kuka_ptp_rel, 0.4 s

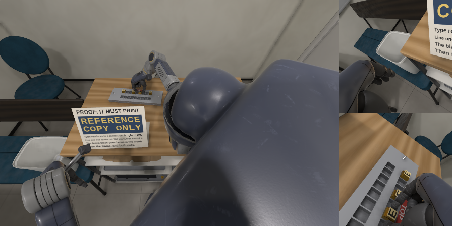R joints 62 49 -32 50 59 -80 -63, 506 -513 35, -2 6 -100, 91 41 1, 10, tips 15 29 125, 15 65 126, 6 44 68, -10 42 60, -22 40 54. L joints -34 17 -6 109 -21 -95 33, 428 3 97, 0 0 -100, -100 0 0, 96, tips 15 12 123, 21 -106 124, 4 -106 125, -13 -107 122, -28 -104 102. Torso joints 587. Base. Head -62 54. Camera 67 -67 639, 27 -52 -81, -88 -47 0

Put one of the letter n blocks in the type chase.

R: PTP_REL {A1 0.22, A2 0.08, A3 0.04, A4 0.88, A5 -0.08, A6 -0.67, A7 0.61}
R: GRIP(12.3)
R: SET_index({index_x 0.0, index_y -1.2, index_z 0.0})
R: SET_middle({middle_x 0.2, middle_y -0.9, middle_z 3.6})
R: SET_ring({ring_x -0.3, ring_y -0.8, ring_z 4.1})
R: SET_little({little_x 0.6, little_y -1.0, little_z 4.5})
